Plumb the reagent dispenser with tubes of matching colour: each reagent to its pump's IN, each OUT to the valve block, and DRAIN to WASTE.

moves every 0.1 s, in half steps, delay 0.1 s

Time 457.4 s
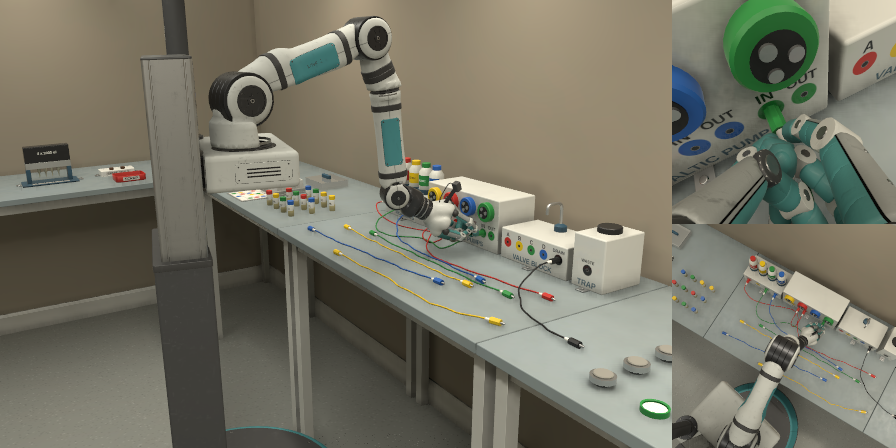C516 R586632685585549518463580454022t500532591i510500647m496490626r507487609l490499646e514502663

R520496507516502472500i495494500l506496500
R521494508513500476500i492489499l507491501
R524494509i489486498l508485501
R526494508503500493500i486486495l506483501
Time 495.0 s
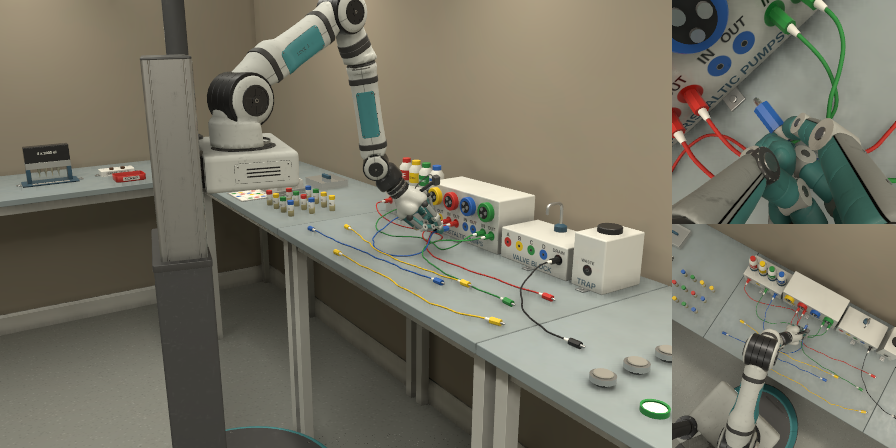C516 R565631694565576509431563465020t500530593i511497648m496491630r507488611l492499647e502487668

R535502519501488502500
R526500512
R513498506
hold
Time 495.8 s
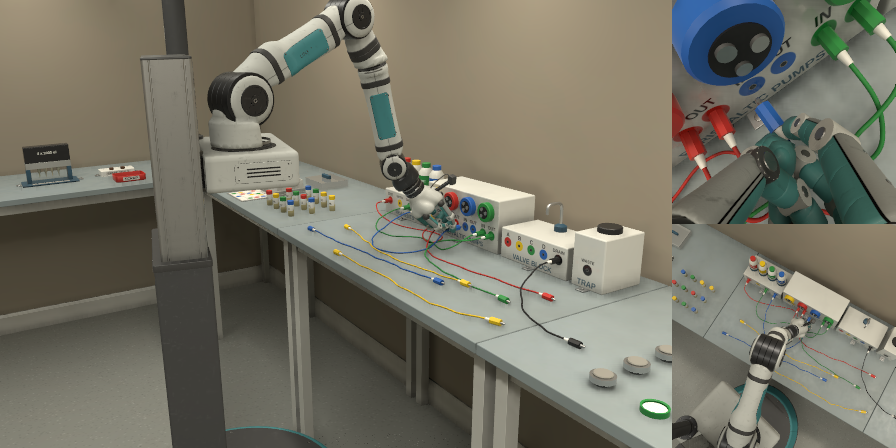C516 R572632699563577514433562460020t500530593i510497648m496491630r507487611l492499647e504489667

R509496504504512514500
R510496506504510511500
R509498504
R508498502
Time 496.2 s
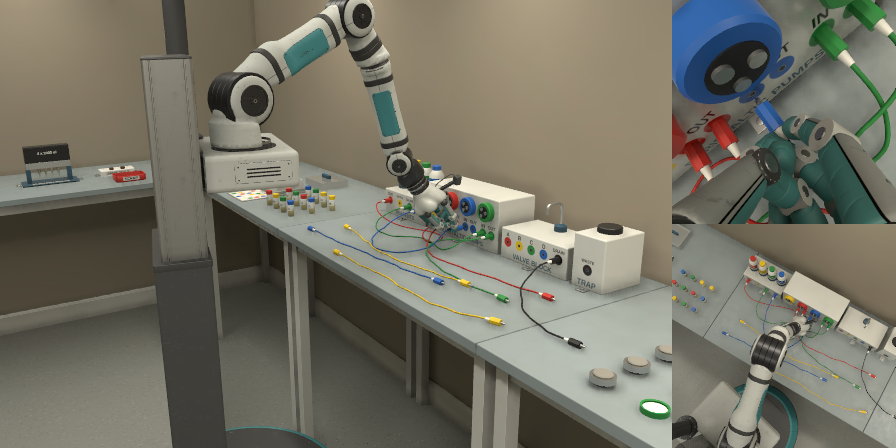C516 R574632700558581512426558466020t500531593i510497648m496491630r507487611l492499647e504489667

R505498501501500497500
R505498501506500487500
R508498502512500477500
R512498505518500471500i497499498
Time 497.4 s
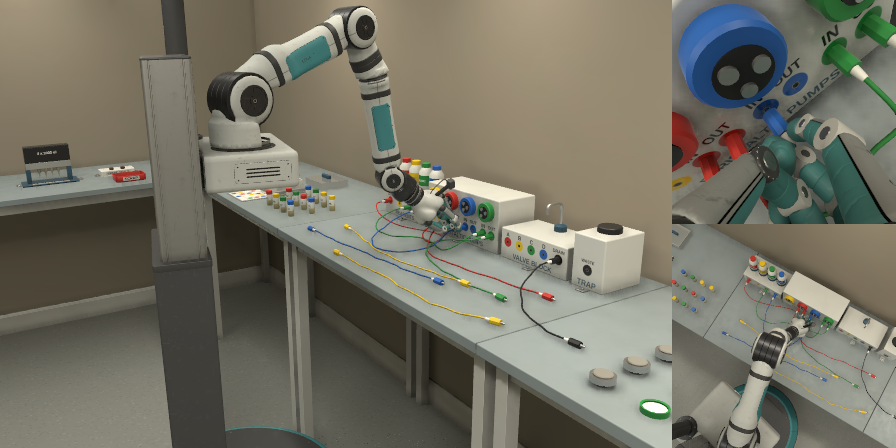C516 R577632702577560522444579476021t500530593i513501648m496490628r507487610l494506644e506496670

R514494508511500479500m491492484
R515494510511498479500i496494499m492493484r505496483l500492502
R515492510508498486500i496493500l499491503
R515492510505500492500l498490503
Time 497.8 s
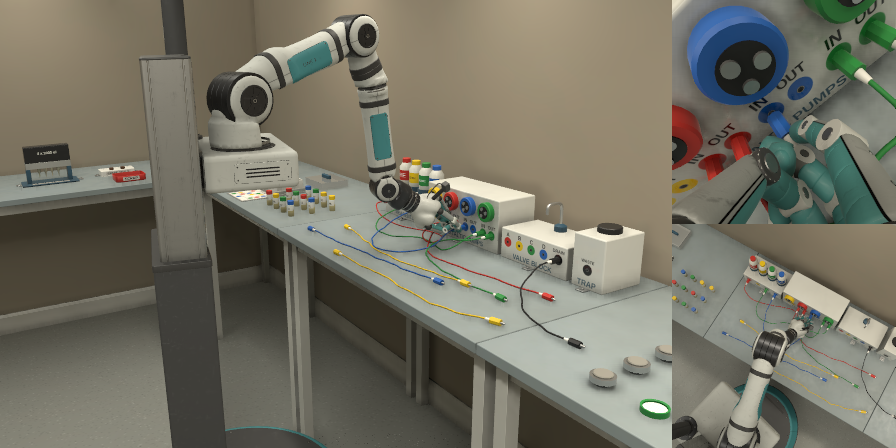C516 R577632702582552525452585480021t500530591i513503647m496490627r507487609l495508643e507501671

hold
hold
R518492510506498490500
R520490514508498486500
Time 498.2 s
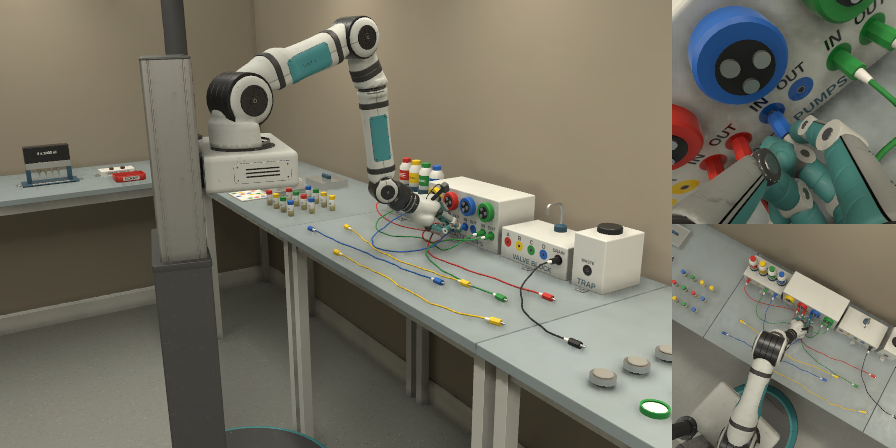C516 R577632702583550525454587481021t500531591i513504648m496490627r507487609l494509643e508502672

R523490514
R524488516
hold
Rm491493483
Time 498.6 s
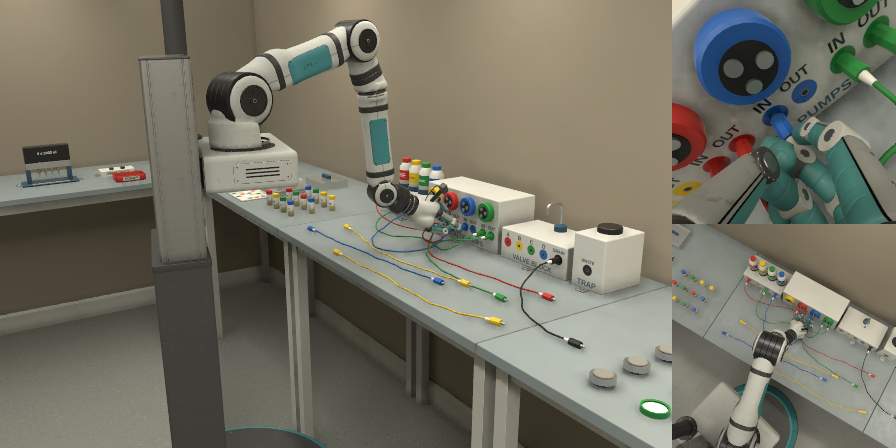C516 R578631703584547526457588482021t500531592i514505648m496490626r507487609l494509643e508503672

R518494508502500496500
hold
Rt500497507m494497493r503498493
R509496504i497494500l499494502
R503500498502498499500t500497508m494497494
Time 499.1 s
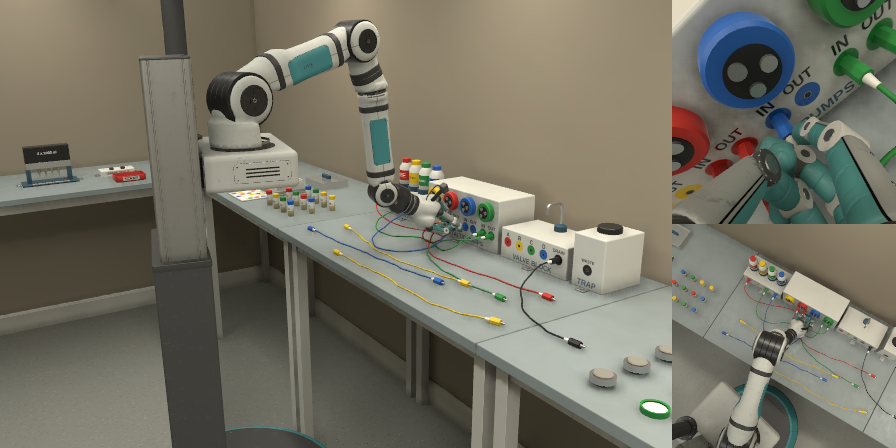C516 R578631703585547526457588483021t500530590i514505648m496490627r507488609l493508643e508503672

R497500495492498514500r503498493
R492498491485500525500l500496501
R491498493487500522500t500498509i497498500m495497494l502498500
hold
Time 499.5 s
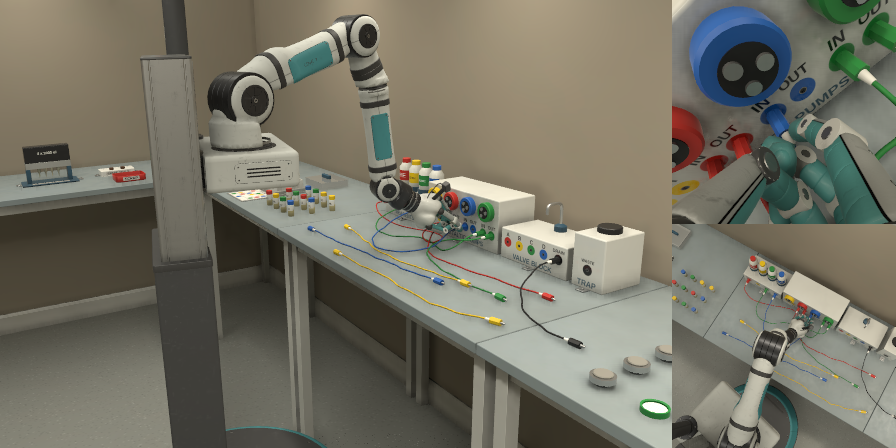C516 R577632702578558523446581476020t500530592i513499648m496491628r507487610l492503645e507497670

Ri498499500r503498493
Ri497498499
Rt500497506i497497499r503498493
hold
R499496498i502495500l496499500
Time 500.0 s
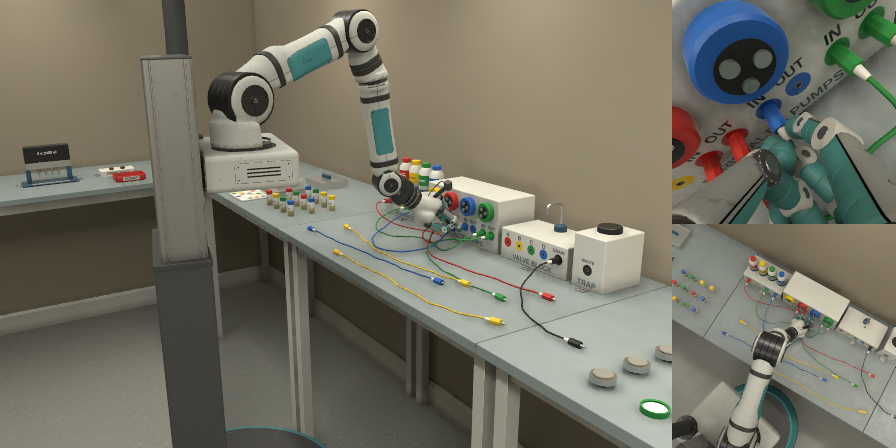C516 R576632702577559523445580476020t500531591i512497649m496491628r507488610l493503645e506497670

Rt500497507i502495501
Ri502494500
Rt500497508i503496500l497499500
Ri503499500l496499500
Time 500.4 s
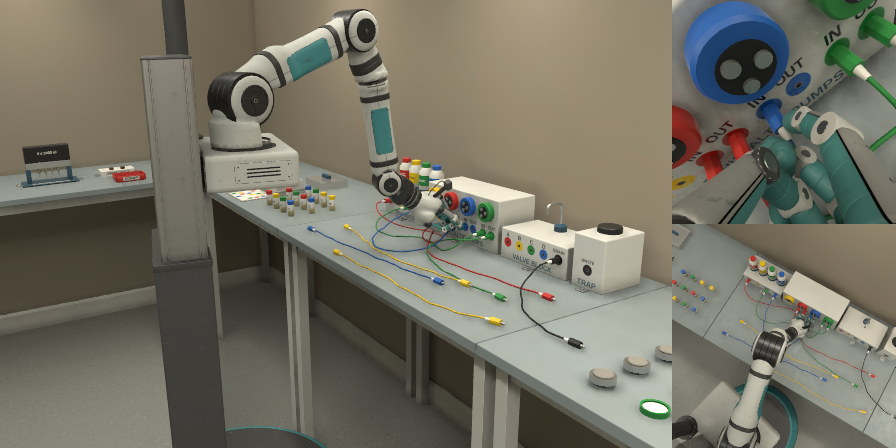C516 R576632702577559523445580476020t500530592i514492649m496491628r507488610l490502645e506497670

Rt500498508i504501500l496498501
Ri503502500l496496502
Rt500497507i501502499l497495502
Rt500497506i499502499r503498493l498495501
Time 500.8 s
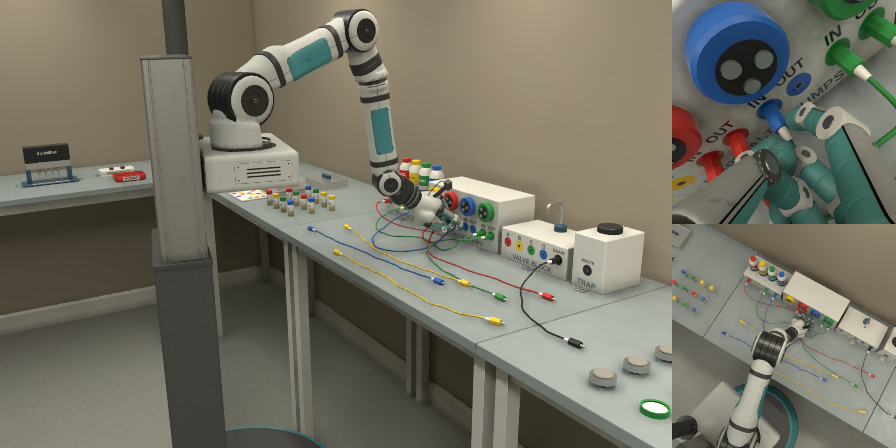C516 R576632702577559523445580476020t500531592i518493649m496491628r507488611l486499646e506497670

Ri498502498
Rt500497507
Rl500499500
Rt500498508
R491490493498500501500t500498509m491491483r505495483
R477478486494498501500
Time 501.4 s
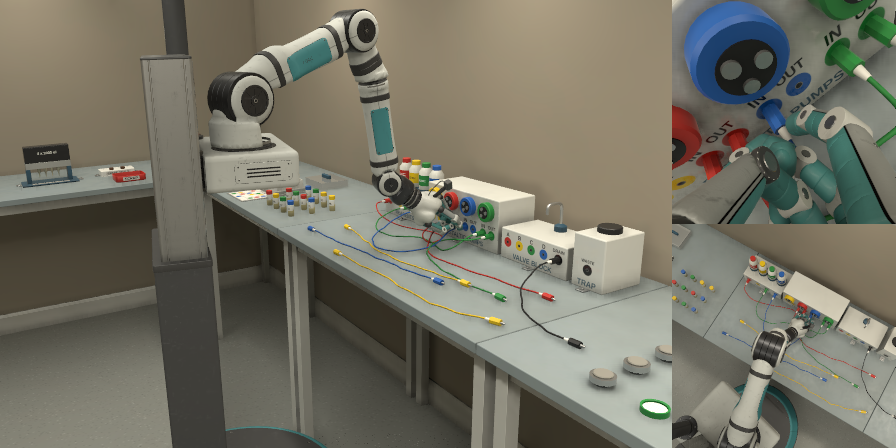C516 R576632702577559522445580476020t500530592i515495647m496491628r507488610l485495647e506496670

R462466479482494506500
R451458476466488513500m491492484r505496484
R442462488457478518500
R434476507456468524500
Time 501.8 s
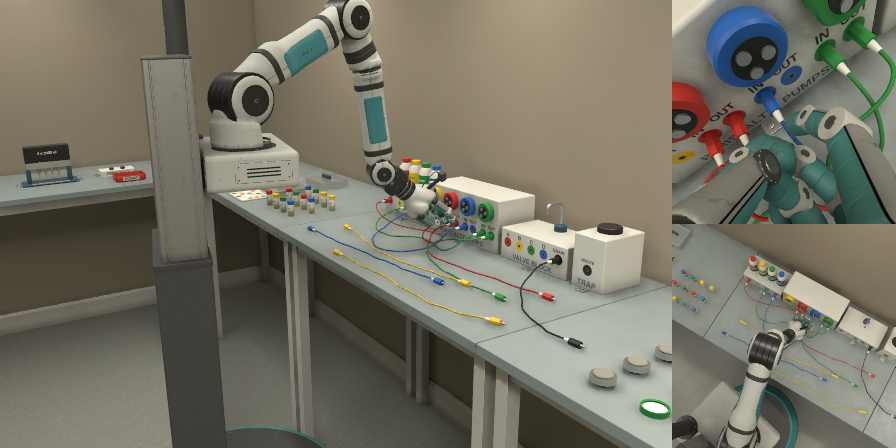C516 R568625698572568516443571459021t500531591i516495647m496490627r507487609l485495647e499484668

R430488523460462526500
R432494534467458527500
R431500541474456527500
R430502542481450527500
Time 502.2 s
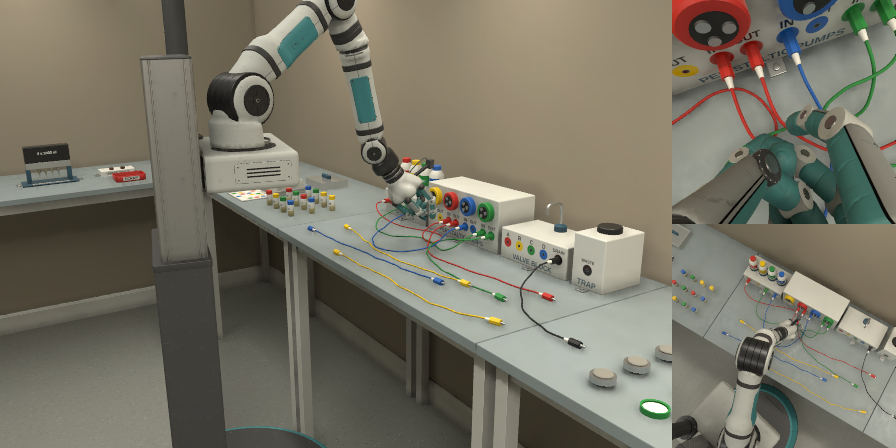C516 R553624703554583514449545427022t500531592i516495647m496490627r507487609l485495647e492476668

R430502542489448528500m491493484
R434500537495450526500
R438502537499454526500m491493484
R435504539501450525500
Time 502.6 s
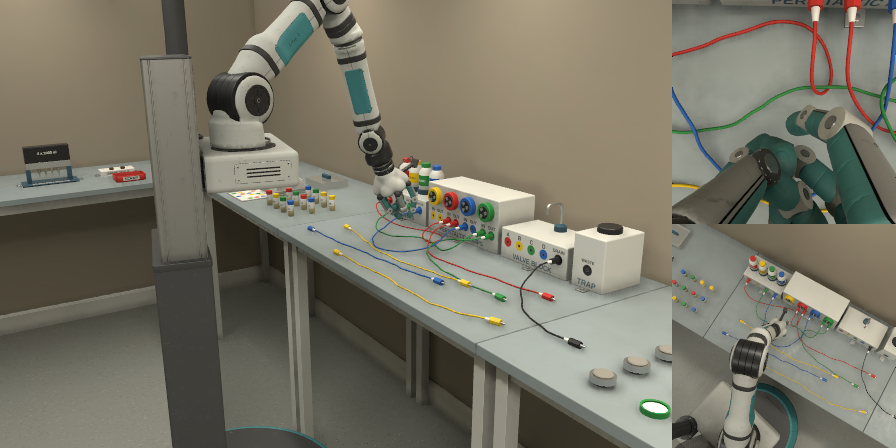C516 R538625713530593522472531409021t500531591i516495647m496490626r507487609l485495647e489474668

R430504542505446525500
R430504542512446523500
R435504539518450522500
R435510536521450520500m491492483
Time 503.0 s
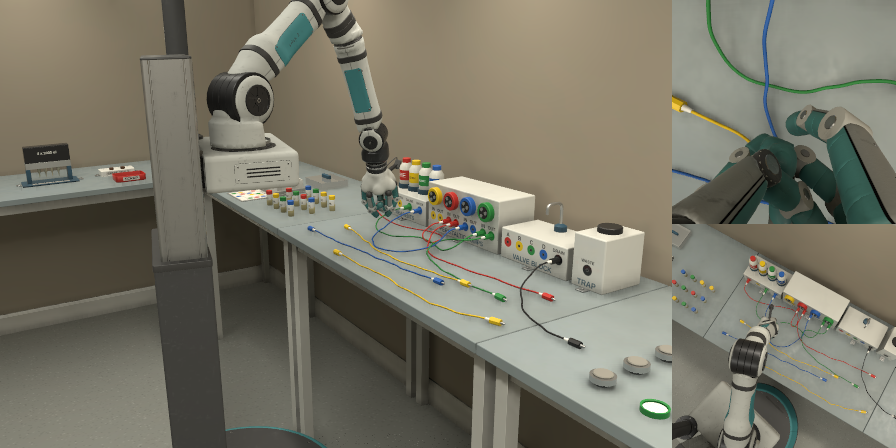C516 R521626724500594535505535406022t500531592i516495647m496490626r507487609l485495647e490476669

R436514538529450518500
R445522537533456516500
R459532533534466510500
R473536525529476506500
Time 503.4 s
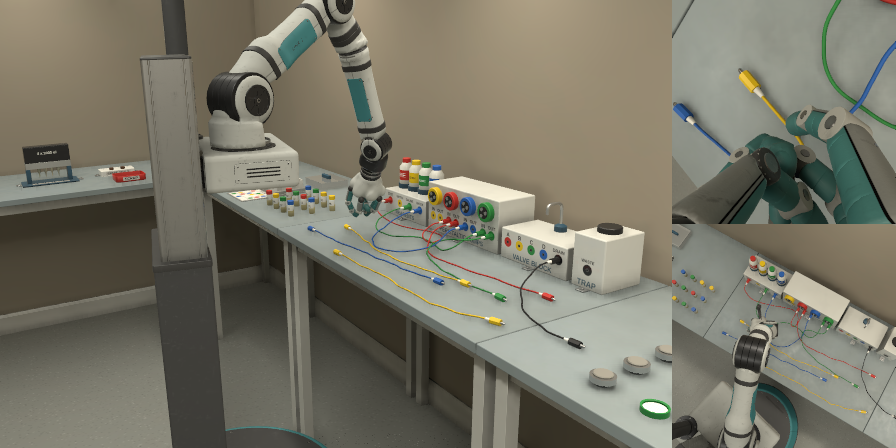C516 R509631733478583550529555422022t500531591i516495647m496490626r507487609l485495647e495484673

R484532516524484505500
R493522509515490502500
hold
hold
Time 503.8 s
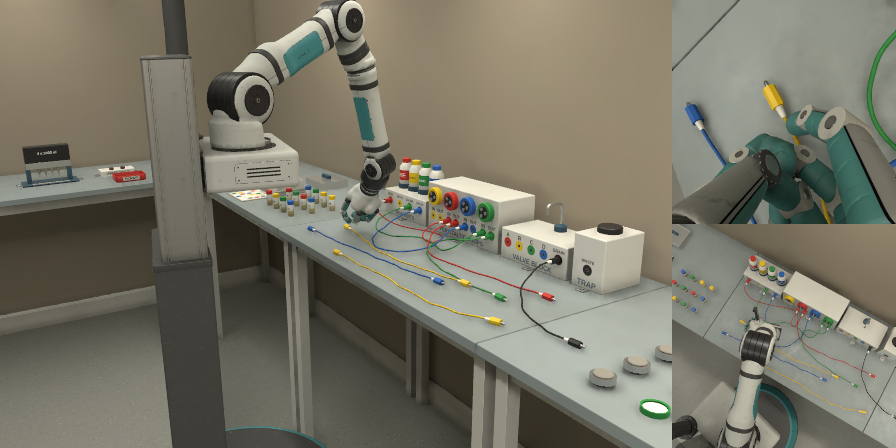C516 R507636736472577557534564431022t500531591i516495647m496490626r507487609l485495647e499492675

hold
hold
R494506506t500497508m494498495r503498494
R489512513t500497508
R486518520
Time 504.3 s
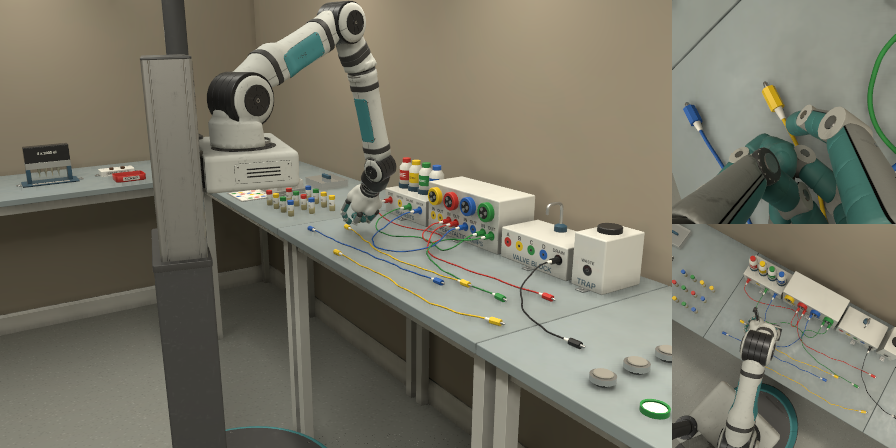C516 R505637738472577557534564431021t500531592i516495647m496491628r507488610l485495647e499493676

R487522522502502499500t500497506m495497495r503498494
R490522515t500497505m495497495r503498494
R494516506
R497508499500500500500t500497506
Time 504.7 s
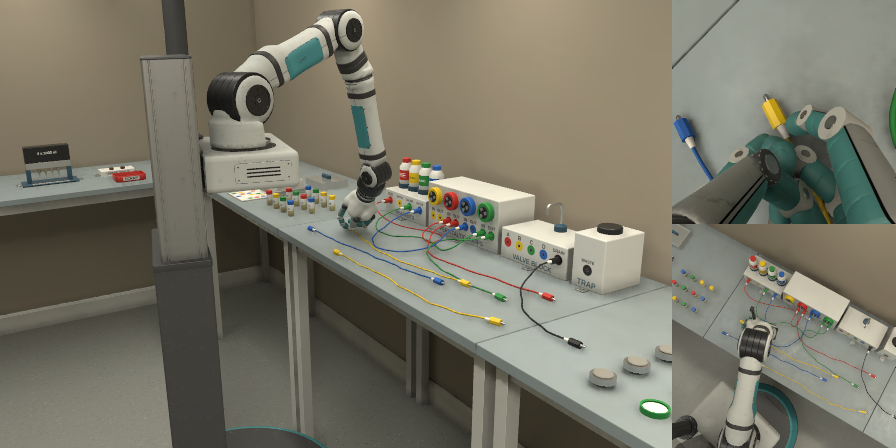C516 R504641741472577558533564431020t500530591i516495647m496491629r507488610l485495647e498497679

Rt500497508
hold
Rt500498508
Rt500498509i497501500l503501500
Rt500498508
hold
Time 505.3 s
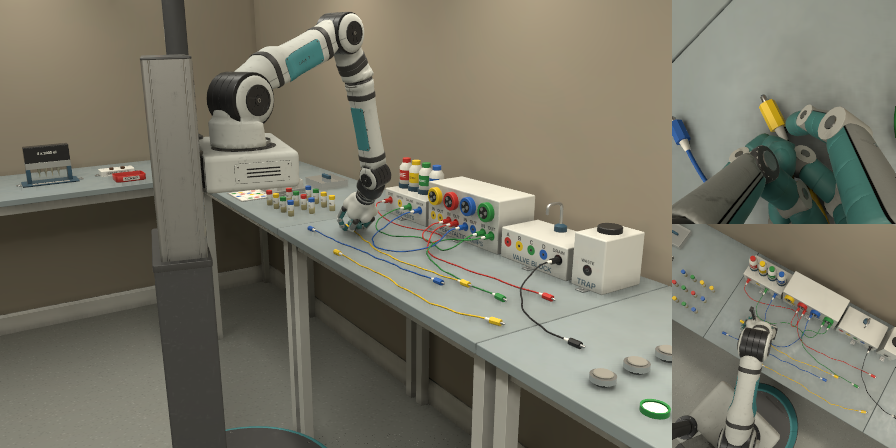C516 R504642741472577558533564431020t500531593i515495647m496491629r507487611l486496647e498498680

Rt500497506i497501500m495497495r503498494l503501500
Rt500497505i497501500l503501500
Ri497501500l503501500
Ri497501500l503501500
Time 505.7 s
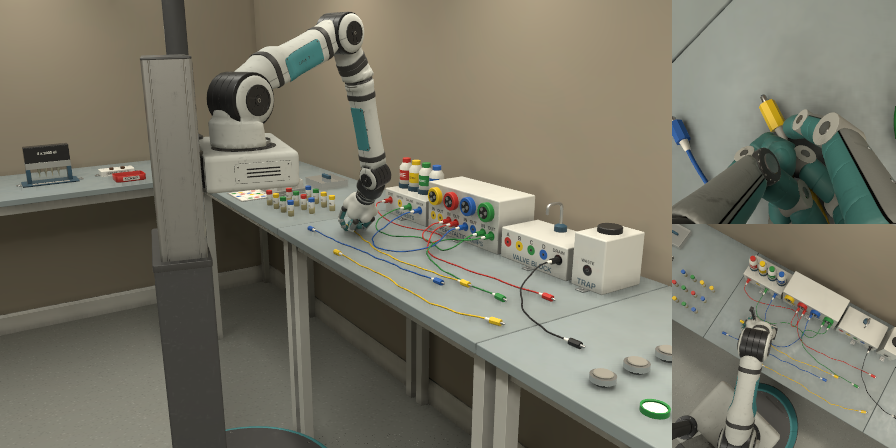C516 R504642741472577558533564431020t500530591i511496647m496491629r507487611l489497647e498498680

Rt500497507i497501500l503501500
Rt500498508
R499498498i497501500l503500500
Rt500498508i496501498l504501499
Ri494502497l505501498
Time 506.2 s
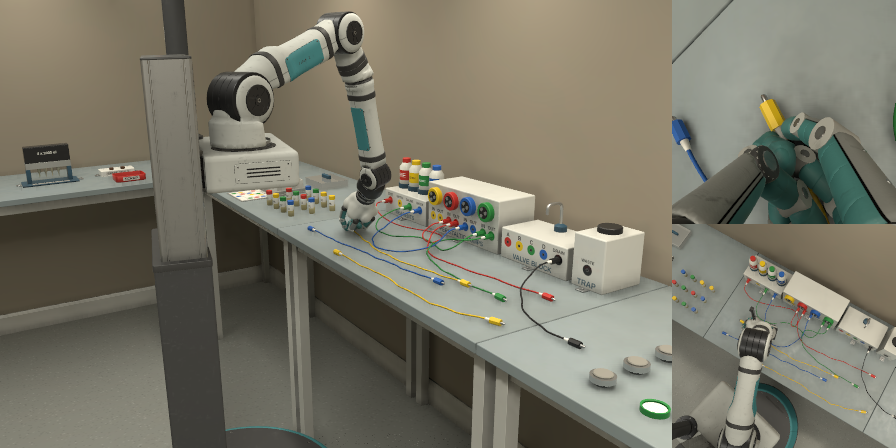C516 R504642741472577558533564431020t500530593i510497648m496491629r507487611l491497648e498498680

Rl506501497
Rt500497506r503499494l505501497
R499498498t500497506
R499496498i495501497l504500498
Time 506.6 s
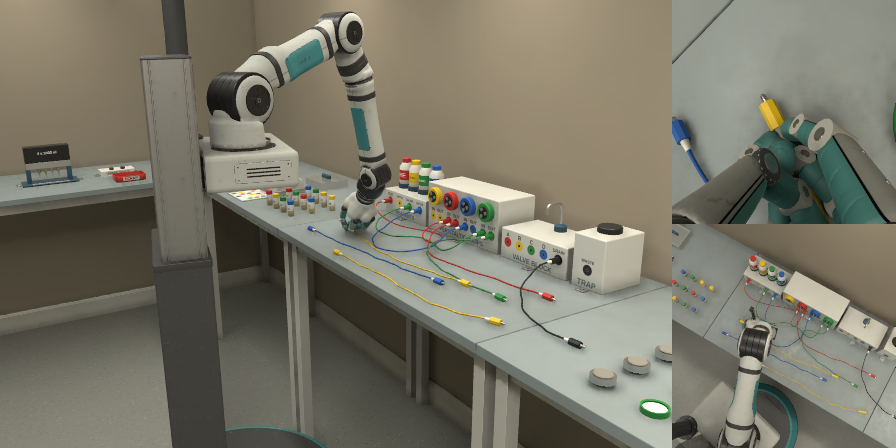C516 R504642741472577558533564431020t500530591i509497648m496491629r507487611l491497648e498498680

R499494498
R499492498
R499490498
R499488498
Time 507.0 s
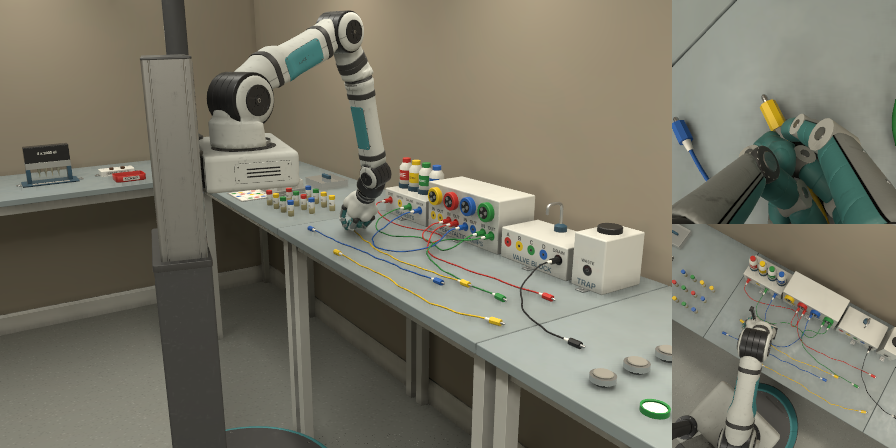C516 R504641741472577558533564431020t500530592i509498648m496491629r507487611l491497648e498497679

R499488498
R499490498
R499492498
hold
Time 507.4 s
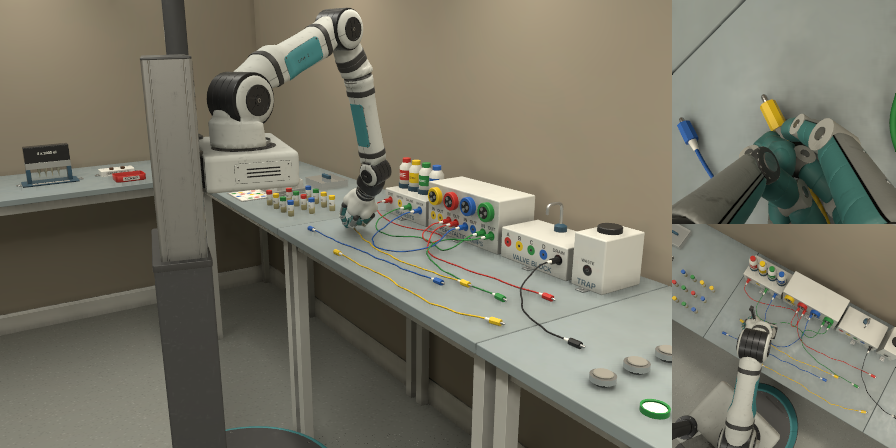C516 R504639741472577558533564431020t500530591i509498648m496491629r507487611l491497648e497495679

hold
hold
R489498490500494500500
R477498481500488500500
R469498475500484500500
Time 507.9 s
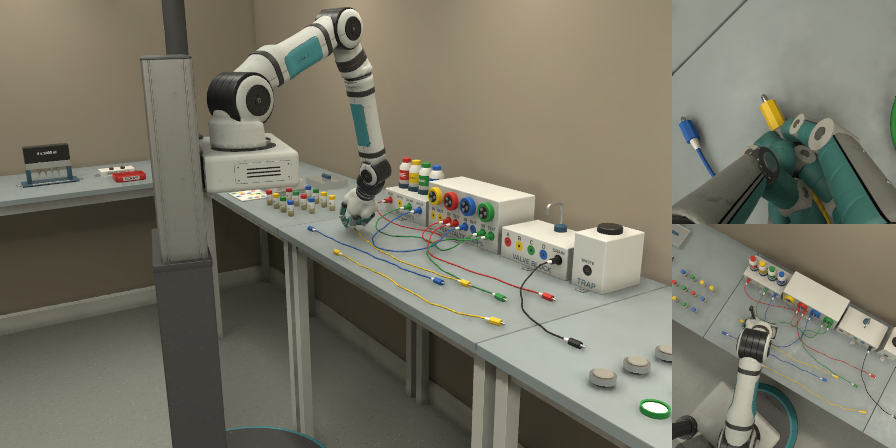C516 R502639740470577557536564432020t500530592i509498647m496491629r507487611l491497648e497495679

R465498472500482500500
R465498472500480500500
R464498470500478500500
R464498470500478500500
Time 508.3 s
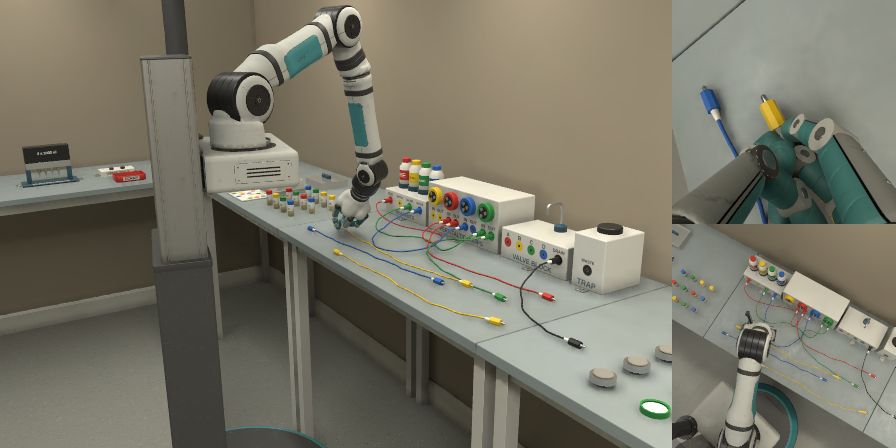C516 R495639735463577552544564437020t500530592i509498647m496491629r507487611l491497648e497494678

R464498470500480500500
R466498471501480502500
R470500476501482502500
R481506483500488500500
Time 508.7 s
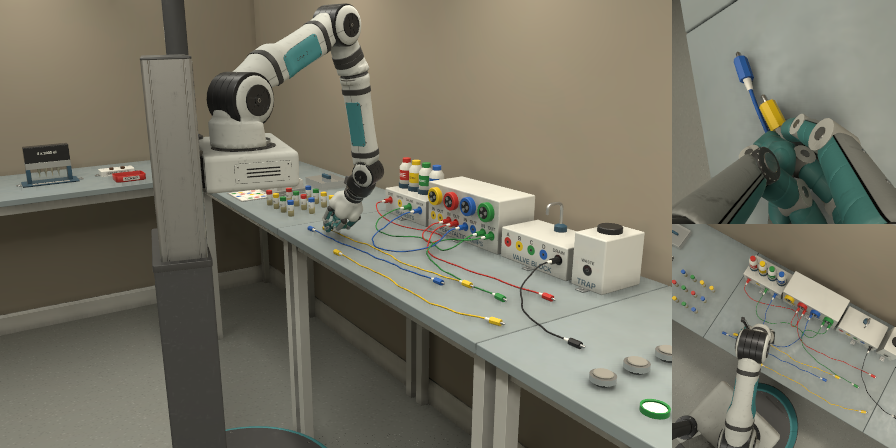C516 R488639729456576547553564445020t500530591i509498647m496491629r507487611l491497648e496493678

R489510490
R495508496
hold
hold
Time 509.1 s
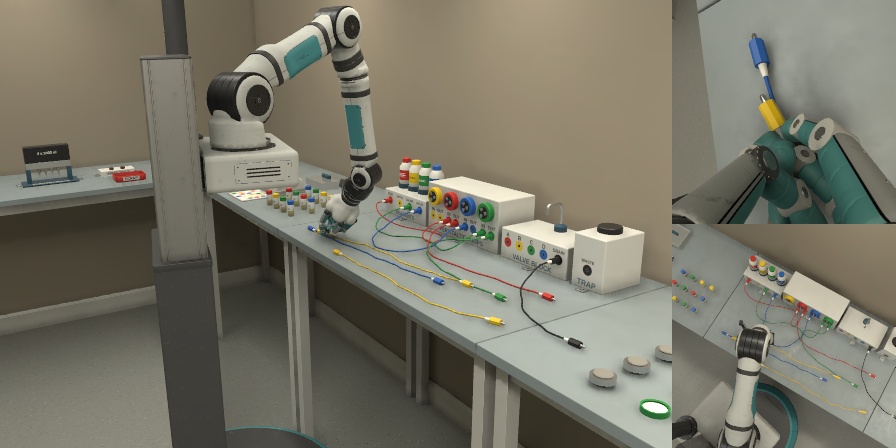C516 R486641727454577545555564447020t500530592i509498647m496491629r507487611l491497648e497495679

hold
Rt500498508i503499501l497499501
Rt500498506i503499500
hold
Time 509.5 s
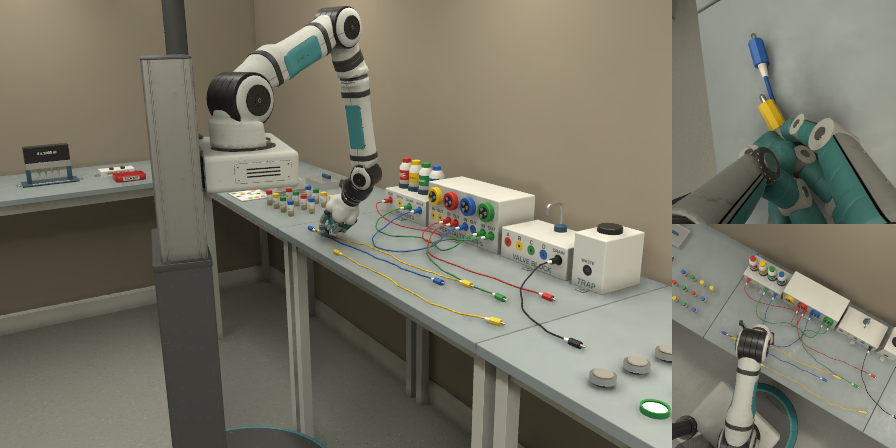C516 R486641727454577545555564447020t500530592i510497648m496491630r507488611l489497648e497495679

Rl498499500
Rl497499500
Rt500498507i502499500
Rl497499500
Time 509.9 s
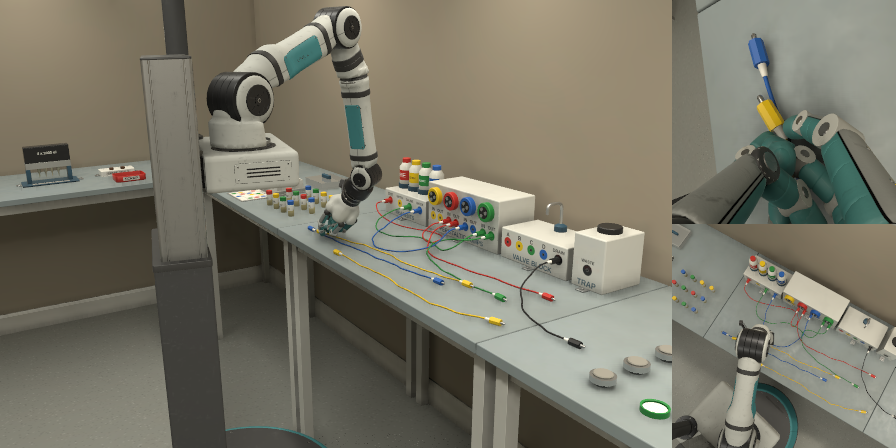C516 R486641727454577545555564447020t500530592i512497647m496491630r507487611l487496648e497495679

Rt500498508i502499500
hold
Ri500500499l500500499
Rl501500499
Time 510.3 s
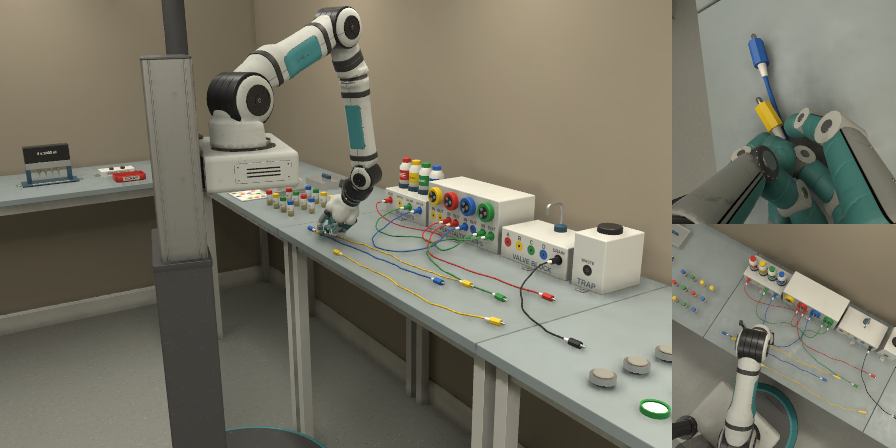C516 R486641727454577545555564447020t500530593i514496647m496491630r507488611l485495648e497495679

Rt500497506l501500499
Rt500497505m496497495r503498494l501500499
hold
Rt500498506m495496493r504498493
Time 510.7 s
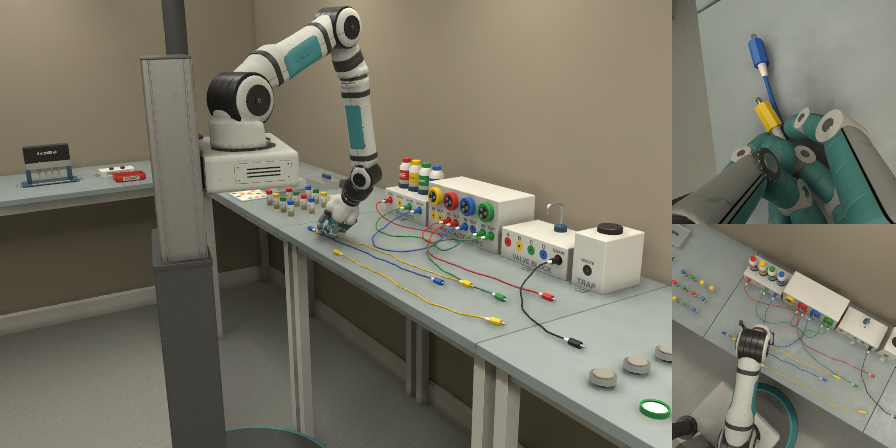C516 R486641727454577545555564447019t500530591i513496646m496491630r507487611l486496647e497495679

R497502499t500498507m495496494
R496504500
Rt500498508m495496494
hold
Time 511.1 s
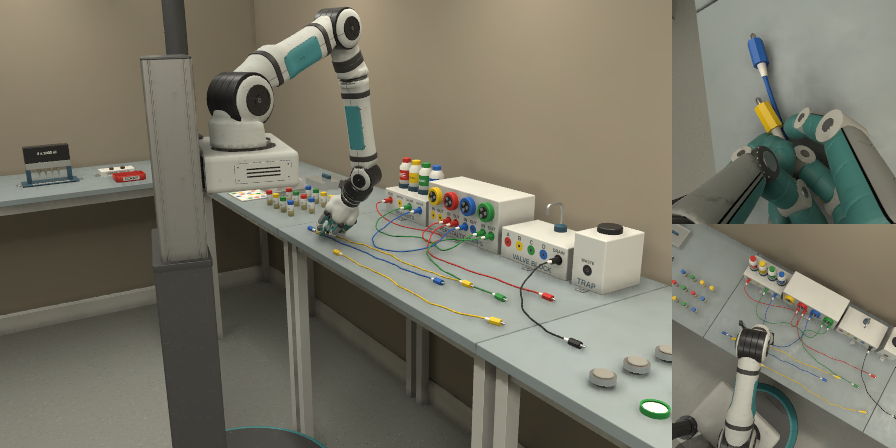C516 R485642728454577545555564447020t500530593i513496646m496491629r507487611l487496647e496495680

hold
Ri496501500l504501500
Rt500497506
Rt500497506
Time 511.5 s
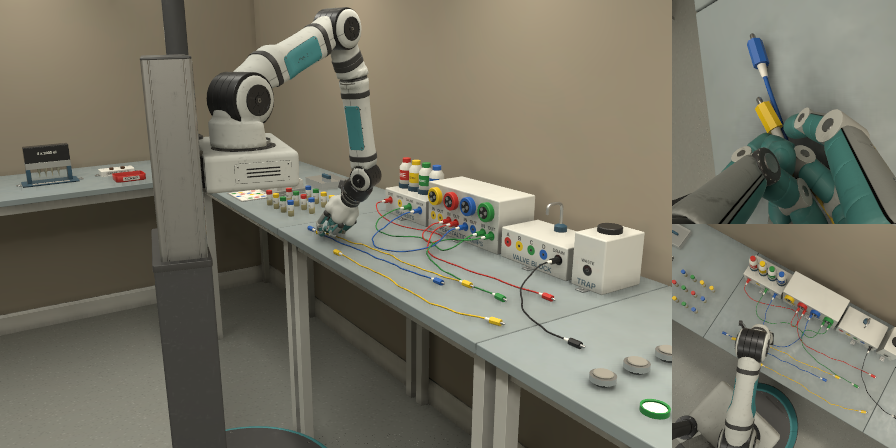C516 R485642728454577545555564447020t500530593i512496647m496491630r507488611l488496647e496495680

Ri496501500l503501500
Rl503501499
Ri496501499
Rt500498507i496501499l503501499
